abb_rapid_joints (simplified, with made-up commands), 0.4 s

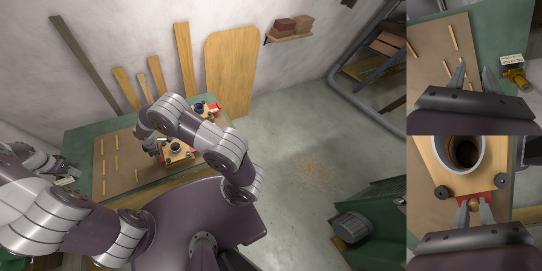R joints -40 33 28 83 -1 35 -48, 393 87 937, 1 0 -100, -100 2 -1, 26. L joints 39 29 25 81 1 45 -61, 406 466 994, 0 -1 -100, 37 93 0, 40. Torso joints 758. Base. Camera 7 -23 1620, 50 -20 -84, -37 -93 0
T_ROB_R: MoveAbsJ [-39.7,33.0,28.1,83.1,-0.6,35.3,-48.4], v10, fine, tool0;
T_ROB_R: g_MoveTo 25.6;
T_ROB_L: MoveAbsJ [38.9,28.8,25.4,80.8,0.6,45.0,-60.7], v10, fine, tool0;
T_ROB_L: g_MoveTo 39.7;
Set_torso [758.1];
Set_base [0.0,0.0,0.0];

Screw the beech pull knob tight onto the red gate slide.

T_ROB_R: MoveAbsJ [-39.6,34.5,25.8,84.9,-0.2,34.3,5.8], v30, fine, tool0;
T_ROB_R: g_MoveTo 0.0;
T_ROB_L: MoveAbsJ [38.9,27.9,27.7,79.2,0.6,45.1,-60.8], v30, fine, tool0;
Set_torso [759.9];
Set_base [-0.2,0.0,0.0];
